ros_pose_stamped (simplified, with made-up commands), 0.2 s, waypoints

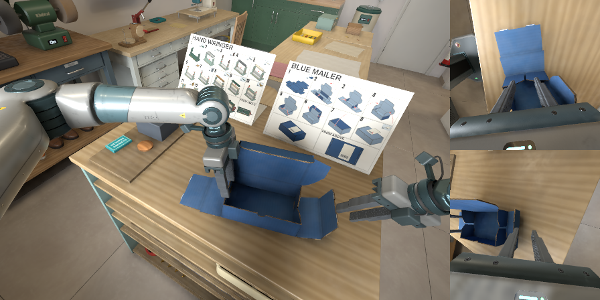R 558 -280 84, 25 38 -89, -9 -90 -42, 36. L 571 48 70, -1 -20 -98, 100 -4 0, 52. Base. Camera 188 2 576, 71 12 -69, 22 -97 6
right_pose: {position: {x: 0.5579, y: -0.2796, z: 0.0841}, orientation: {x: -0.969, y: 0.073, z: -0.115, w: 0.206}}
right_gripper: {position: 0.0357}
left_pose: {position: {x: 0.5709, y: 0.0476, z: 0.0704}, orientation: {x: 0.717, y: 0.690, z: -0.073, w: 0.072}}
left_gripper: {position: 0.0517}
base: {forward: 0.0000, left: 0.0000, turn_left: 0.000}

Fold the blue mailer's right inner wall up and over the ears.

right_pose: {position: {x: 0.5605, y: -0.2231, z: 0.1081}, orientation: {x: -0.954, y: 0.081, z: -0.112, w: 0.265}}
right_gripper: {position: 0.0360}
left_pose: {position: {x: 0.5708, y: 0.0479, z: 0.0575}, orientation: {x: 0.715, y: 0.692, z: -0.072, w: 0.069}}
left_gripper: {position: 0.0521}
